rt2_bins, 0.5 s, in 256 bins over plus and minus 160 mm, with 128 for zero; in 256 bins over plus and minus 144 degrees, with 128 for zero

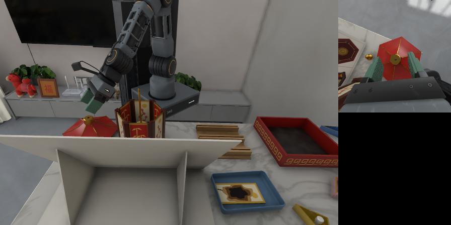R 160 -425 125, -9 -69 -72, -99 13 1, 60. Base. Camera 744 -574 462, -61 56 -56, 66 75 4

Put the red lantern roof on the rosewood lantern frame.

0 128 127 125 128 128 128 92 128 128 128
